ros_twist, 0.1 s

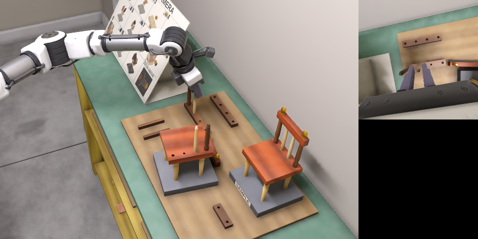R 906 13 118, 36 1 -93, 3 -100 0, 21. Base. Camera 397 -910 1020, 32 64 -70, 91 -42 2

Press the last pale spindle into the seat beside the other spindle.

twist: {linear: {x: 0.012, y: 0.003, z: -0.105}, angular: {x: 0.00, y: 0.00, z: 0.00}}
gripper: {position: 0.021}
cmd_vel: {linear: {x: 0.000, y: 0.000}, angular: {z: 0.00}}
